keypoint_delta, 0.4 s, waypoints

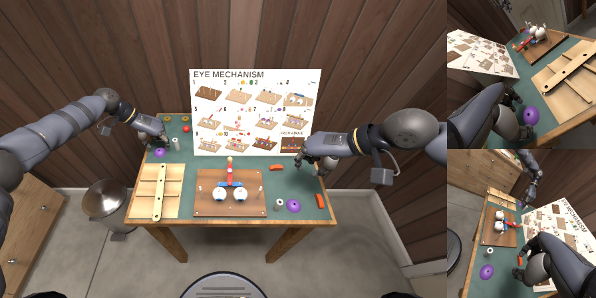R 220 447 279, 0 100 1, -87 0 50, 13, tips 15 27 124, 15 67 126, 6 43 74, -10 40 66, -21 39 60. L -242 575 461, 0 100 -1, -100 0 1, 33, tips 15 -14 124, 15 -80 126, 6 -44 74, -10 -40 66, -21 -39 59. Base. Head 0 52. Camera 1472, 0 79 61, 100 0 0

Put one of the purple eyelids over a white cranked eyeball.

R528492484504499497496499502t500500500i500500500m500500500r500500499l500500500 L499500500496500500505500500t500500500i500500500m500500500r500499499l500500500 B500500500 E500500
